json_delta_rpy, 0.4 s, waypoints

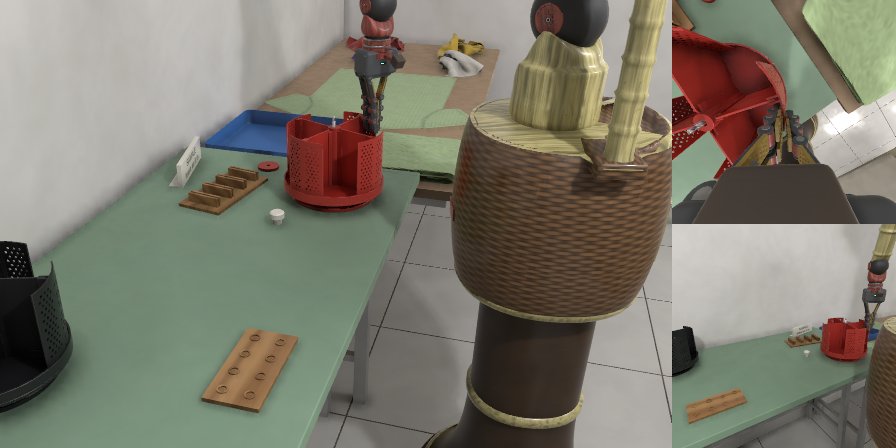R 360 -339 159, 0 1 -100, -77 -64 -1, 3. Base. Camera 376 1228 699, 4 -89 -46, -100 -5 1

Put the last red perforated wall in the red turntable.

{"arm": {"position": {"x": 0.0, "y": 0.0, "z": -2.0}, "rotation": {"roll": -0.2, "pitch": -0.2, "yaw": 0.0}, "grip": 0.00}, "base": {"forward": 0.2, "left": -0.3, "turn_left": 0.0}}
